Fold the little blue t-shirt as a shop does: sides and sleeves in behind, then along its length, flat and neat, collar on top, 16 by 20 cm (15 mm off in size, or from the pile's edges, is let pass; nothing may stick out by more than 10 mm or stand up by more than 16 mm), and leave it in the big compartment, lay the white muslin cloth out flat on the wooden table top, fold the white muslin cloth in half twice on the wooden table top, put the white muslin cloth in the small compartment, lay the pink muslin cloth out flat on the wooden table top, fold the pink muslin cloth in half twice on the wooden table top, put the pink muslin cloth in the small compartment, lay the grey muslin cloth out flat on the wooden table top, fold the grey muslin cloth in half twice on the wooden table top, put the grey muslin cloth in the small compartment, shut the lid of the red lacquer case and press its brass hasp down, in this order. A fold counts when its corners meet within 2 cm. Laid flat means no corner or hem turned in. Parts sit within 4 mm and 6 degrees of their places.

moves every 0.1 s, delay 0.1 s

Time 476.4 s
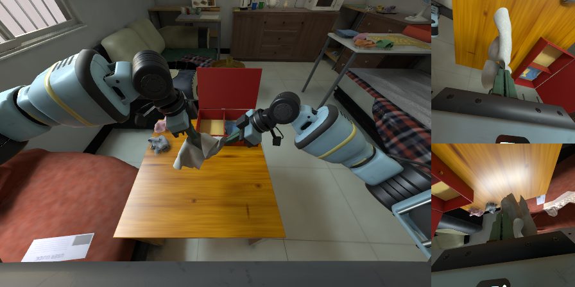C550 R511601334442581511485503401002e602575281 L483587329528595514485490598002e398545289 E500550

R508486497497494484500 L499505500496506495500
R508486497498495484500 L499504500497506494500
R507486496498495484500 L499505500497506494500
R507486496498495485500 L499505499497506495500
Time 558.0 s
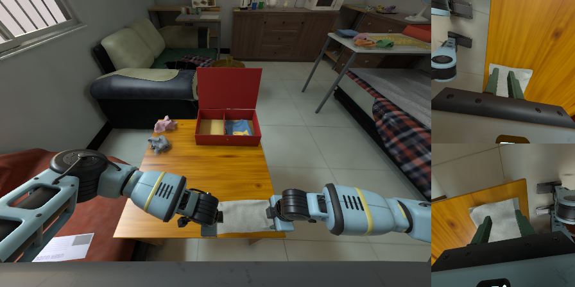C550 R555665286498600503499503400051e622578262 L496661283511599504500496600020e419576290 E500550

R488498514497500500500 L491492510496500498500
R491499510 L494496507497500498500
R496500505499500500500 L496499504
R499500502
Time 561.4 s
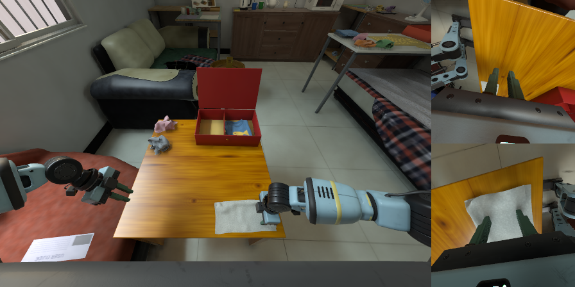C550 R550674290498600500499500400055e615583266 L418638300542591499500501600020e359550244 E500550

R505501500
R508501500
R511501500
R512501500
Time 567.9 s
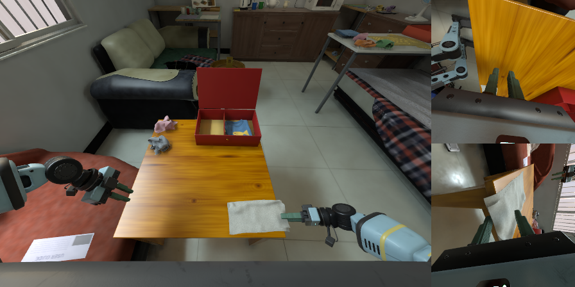C550 R571674285410544506456410498049e627593231 L418638300542591499500500600020e359550244 E500550

hold
R500500500500500501491
hold
R500499500
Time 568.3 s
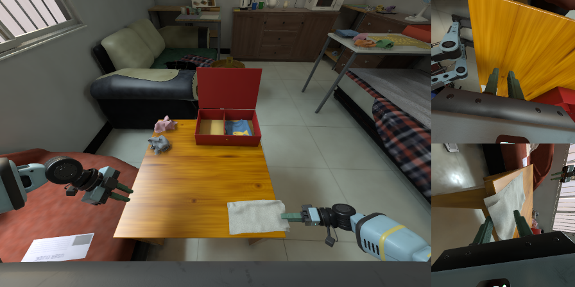C550 R571674285410543506457410498040e627593231 L418638300542591499500501600020e359550244 E500550

hold
R500500500
R500500500500500500490
hold
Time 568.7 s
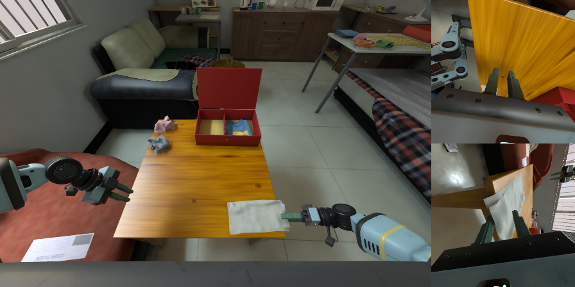C550 R571674285410543506457410498030e627593231 L418638300542591499500501600020e359550244 E500550

R500499500500500500490
hold
hold
R499500500500500500490
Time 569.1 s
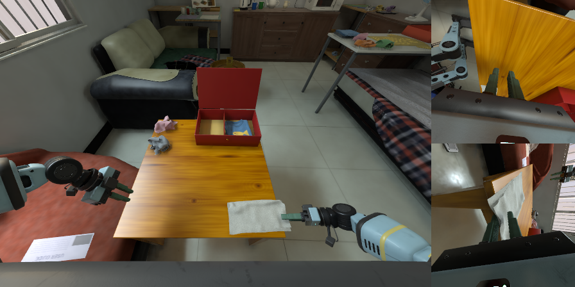C550 R571674285410543506457410498020e627593231 L418638300542591499500501600020e359550244 E500550

R499499500
hold
hold
R500500500500500500490
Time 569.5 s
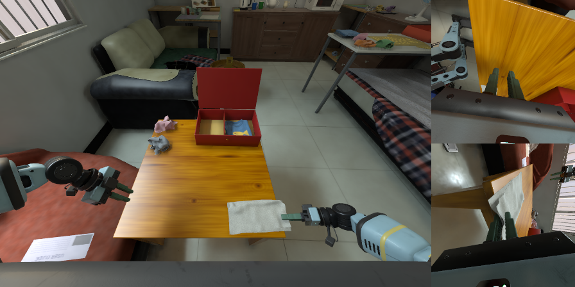C550 R571673285410543506457410498010e628593231 L418638300542591499500501600020e359550244 E500550

hold
R500499500
hold
hold
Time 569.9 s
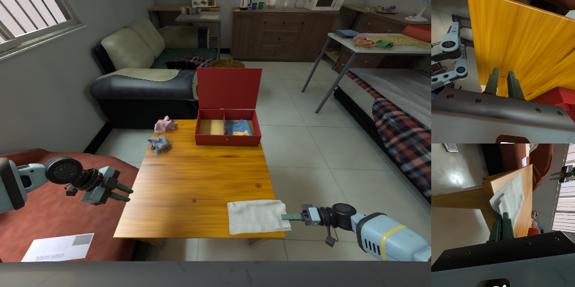C550 R571673285410543506457410498002e628593231 L418638300542591499500501600020e359550244 E500550

hold
R498497500500500497500
R496492500500500494500
R494487499500500492500
R492484499500500489500
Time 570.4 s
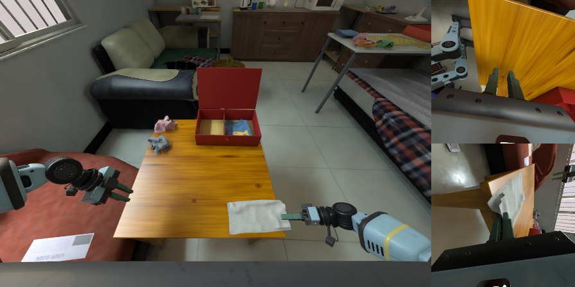C550 R570671285413549506451413498002e631588230 L418638300542591499500501600020e359550244 E500550

R491483499500500487500
R490483499500500487500
R490485498500500487500
R490488498500500487500
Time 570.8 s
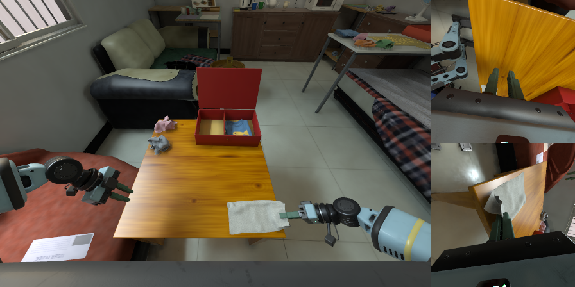C550 R566664285424564507435424498002e637577231 L418638300542591499500501600020e359550244 E500550

R489489499500499487500
R489490498499499487500
R490491498499500486500
R490492498500500486500
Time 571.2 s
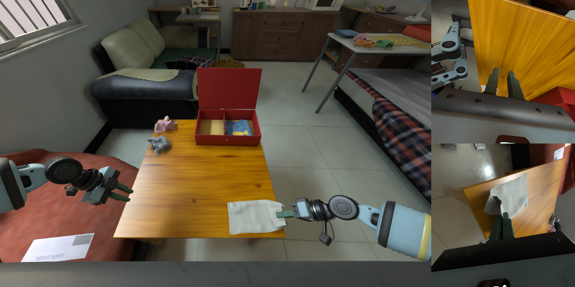C550 R561659285438578506422438497002e638572235 L418638300542591499500501600020e359550244 E500550

R489492499500500486500
R489493499500500486500
R490495499500500486500
R490497499500500486500
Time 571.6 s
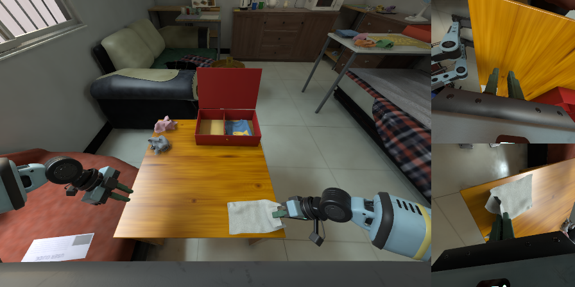C550 R556655285455589507410456497002e636574239 L418638300542591499500501600020e359550244 E500550

R489498499500500486500
R489499499500500486500
R489499499501500487500
R489499499501500487500
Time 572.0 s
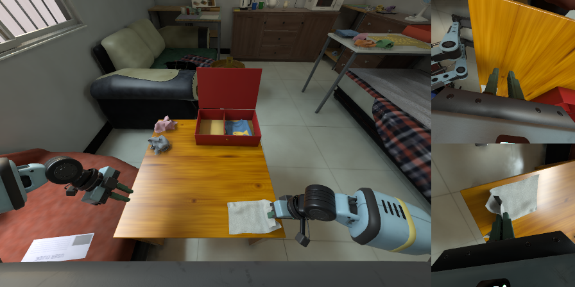C550 R551654284475596508403475497002e630581247 L418638300542591499500501600020e359550244 E500550

R489500499500500486500
R488500499500500486500
R488500499500500486500
R489500499500500486500
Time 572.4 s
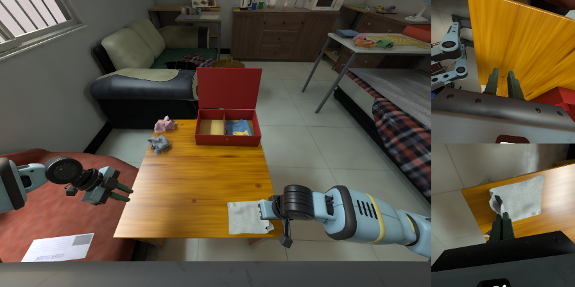C550 R546654284495599509400495497002e620588256 L418638300542591499500501600020e359550244 E500550

R489500499500500486500
R488500500500500486500
R488500499500500486500
R489500499500499487500
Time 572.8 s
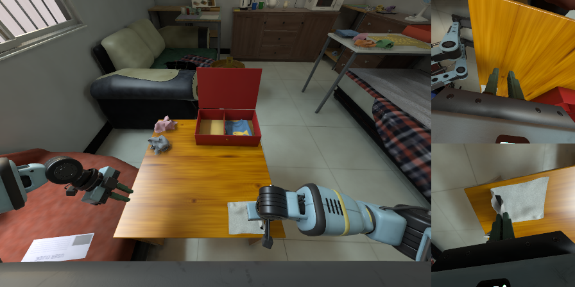C550 R541654284516598509401516497002e606594264 L418638300542591499500501600020e359550244 E500550

R489502499501499487500e468507517
R489503499501500486500e466503520
R488504499500500486500e465500521
R488505499500500487500e465497520
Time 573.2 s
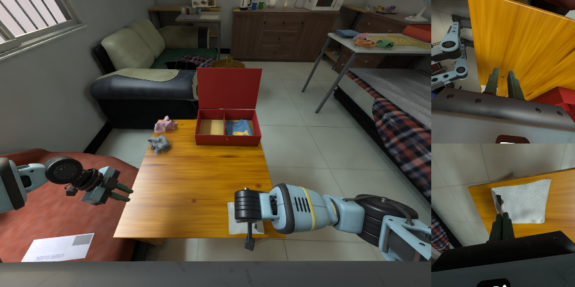C550 R536655284536593510407536497002e591596273 L418638300542591499500501600020e359550244 E500550

R489506499500500487500e464496518
R489507499500500486500e463497515
R489508499500500486500e461497512
R489509499500500487500e460494511
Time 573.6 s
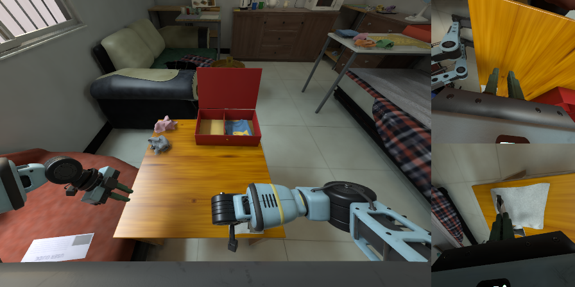C550 R531657283554583510416555497002e575594279 L418638300542591499500501600020e359550244 E500550

R489509499500500487500e460493510
R489510499500500487500e458495506
R489511499501501488500e460497501
R490512499501500489500e462499497
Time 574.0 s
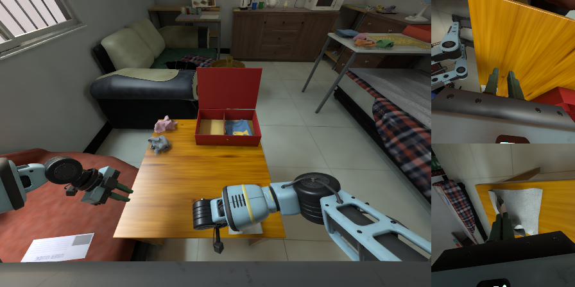C550 R527662283570571511429571497002e557592282 L418638300542591499500501600020e359550244 E500550

R492510499500500491500e470501495
R494506499500500494500e479501495
R497503500500500497500e490500498
hold
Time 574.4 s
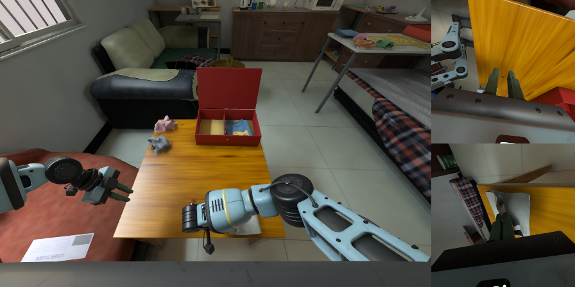C550 R523665283578562511438579498002e547592280 L418638300542591499500500600020e359550244 E500550

hold
hold
R499501500
R498503501500500499500e493497500
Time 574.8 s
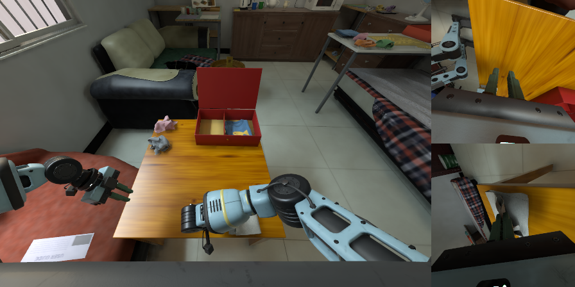C550 R523666283578561511438579498002e547592280 L418638300542591499500500600020e359550244 E500550

R497504502e489495500
R495505503500500499500e488497498
R494506503500500499500e488501496
R494506503500500499500e489503495
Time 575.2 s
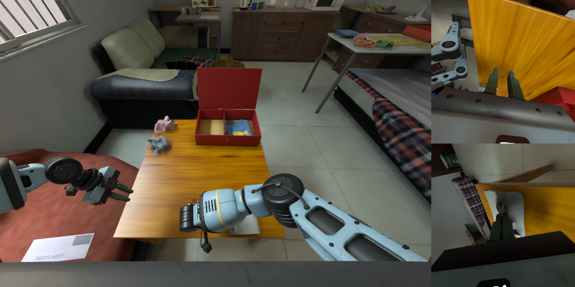C550 R521668284579560511440580498002e542591279 L418638300542591499500501600020e359550244 E500550

R496505503500500499500
R498504502500500499500
R499502501
hold
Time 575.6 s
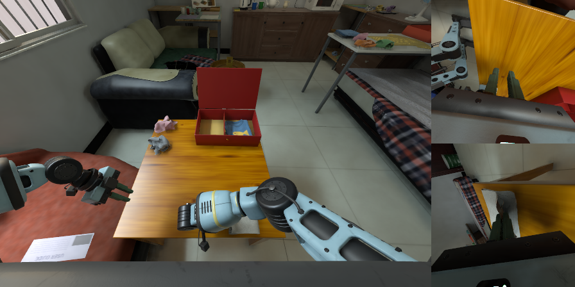C550 R520670285580559511441581498002e539592278 L418638300542591499500501600020e359550244 E500550

hold
R500500500500500500510
R500500500500500500504
R500500500500500500503
hold
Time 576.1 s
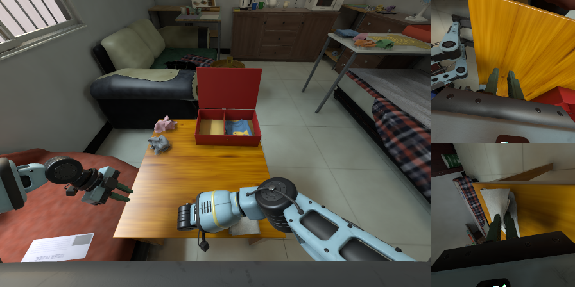C550 R520670285580559511441581498006e539592278 L418638300542591499500500600020e359550244 E500550

R500499500
hold
R500500500500500500506
R500500500
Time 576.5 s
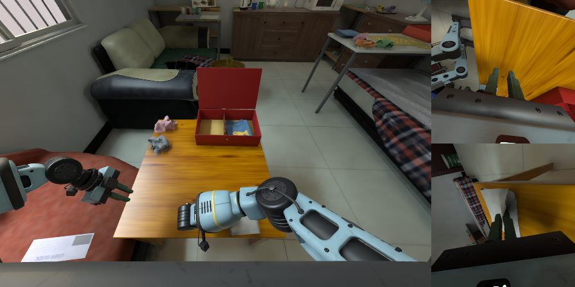C550 R520669285580559511441581498013e539592278 L418638300542591499500500600020e359550244 E500550

R499499500
R497497500
R493496500500500501504
R487496500500500502500
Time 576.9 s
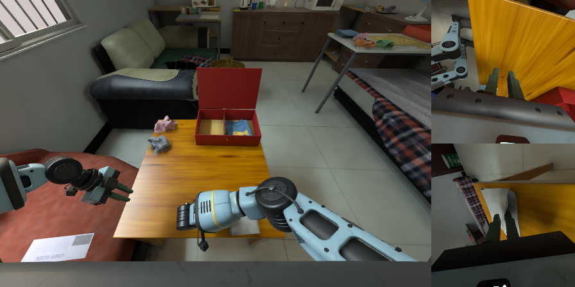C550 R519668285580559511441580498017e539592278 L418638300542591499500501600020e359550244 E500550

R484495500
R485493500500500501500
R489492500500500503504
R494490501500500506500
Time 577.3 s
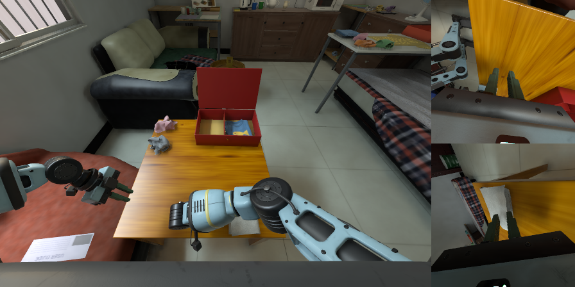C550 R512666285578562511438578498021e536591278 L418638300542591499500501600020e359550244 E500550

R499489501500500509504
R502488502500500512500e524485519
R503486503500500513504e525479521
R505486503499500512500e524476520
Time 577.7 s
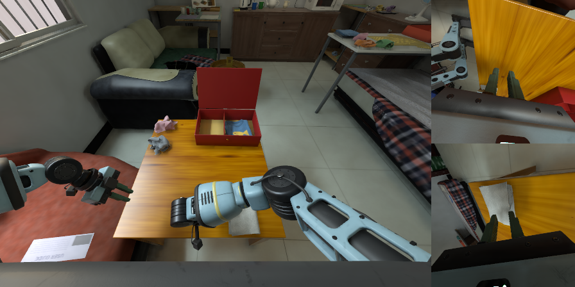C550 R513660286566574511426567498029e545584285 L418638300542591499500501600020e359550244 E500550

R506488503499500513500e526477517
R507491504499500514500e532483513
R508493504499501515500e537488509
R512494504500501516500e543488507
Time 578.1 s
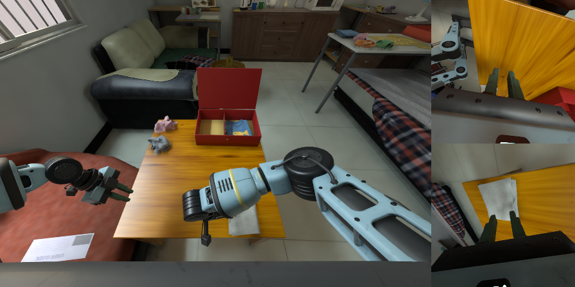C550 R516656287549587510413550497029e559576291 L418638300542591499500501600020e359550244 E500550

R515494504500500517500
R518496504499500517500
R520496505499500517500
R521497505500500516500
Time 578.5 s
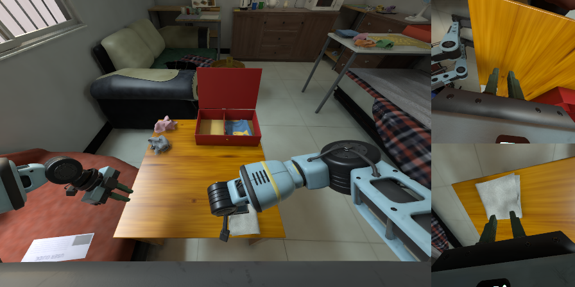C550 R523654289525596509403526497029e581572291 L418638300542591499500500600020e359550244 E500550

R520498504500500514500
R516499503500500511500
R510500502500500507500
hold
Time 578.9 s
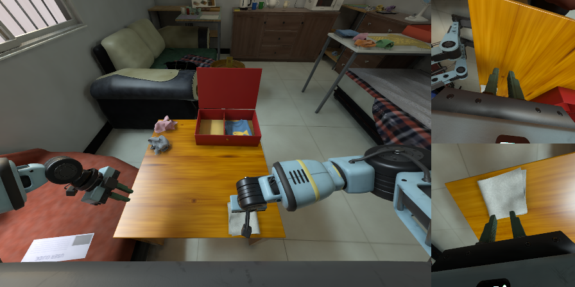C550 R530653290508599509400509497029e597570286 L418638300542591499500500600020e358550244 E500550

R501500500
hold
hold
R498501497
R495503493501501501492
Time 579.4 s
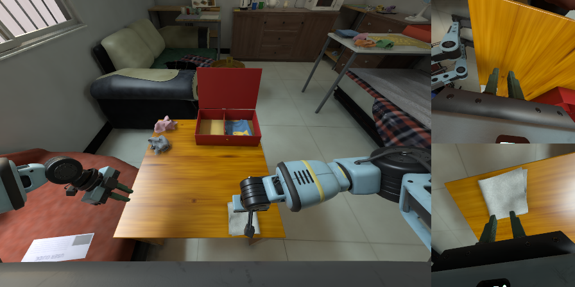C550 R530653290508599509400509497029e598570286 L418638300542591499500501600020e359550244 E500550

R492505489503501502500e495506500
R490508486504501503493e494509499
R488510484504501503500
R489511484504501503495
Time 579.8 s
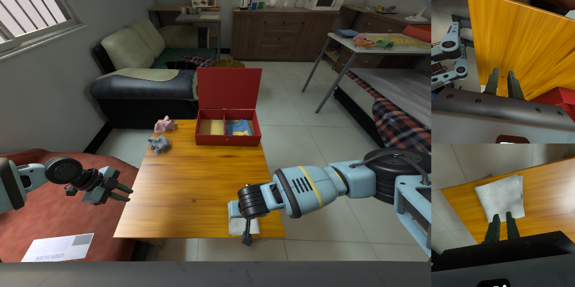C550 R527656285505599513400505499014e595574285 L418638300542591499500500600020e359550244 E500550

R490512485505501503500
R491513487505501503500
R492515488505500502500
R493516488506500501492
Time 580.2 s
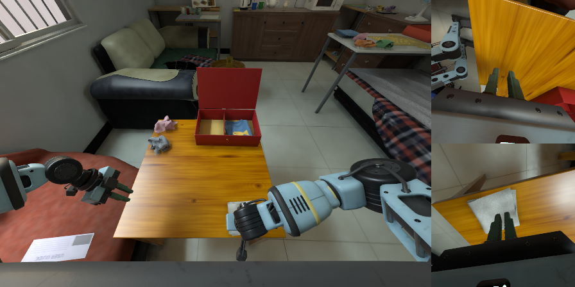C550 R522661279501598520400501500008e592581283 L418638300542591499500500600020e359550244 E500550

R494517489506500501500
R495517491506500500500e490514495
R497514494505500500500e491510497
R498509496503500500500
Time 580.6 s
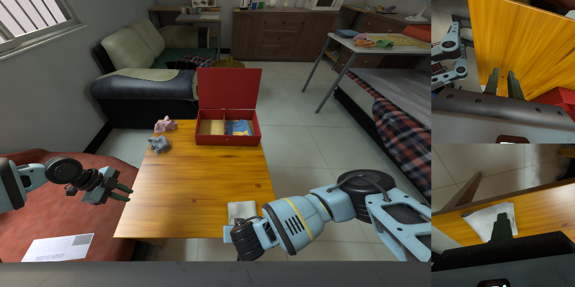C550 R519668274500596529400500500000e588588280 L418638300542591499500500600020e359550244 E500550

R500505498
R499501499501500500500
R499500500
R500500500
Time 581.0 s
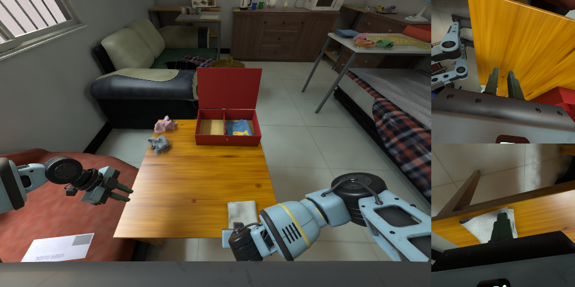C550 R519670273500595531400500500000e587589280 L418638300542591499500501600020e359550244 E500550

hold
hold
R500500500502500500500
R501501500506500500500
R502503500510500500500
